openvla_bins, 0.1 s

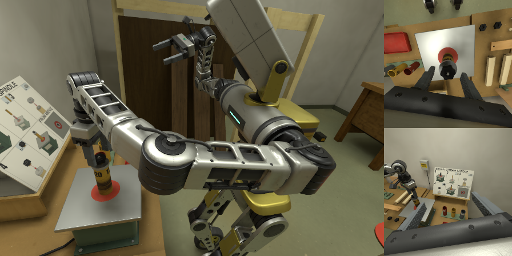R -121 -290 734, -88 42 -20, -45 -68 58, 110. L -272 77 548, -10 85 52, -13 51 -85, 62. Base. Camera 695, 10 -85 -52

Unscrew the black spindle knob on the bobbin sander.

128 128 128 128 128 128 255 127 131 130 127 137 134 143 128 128 128
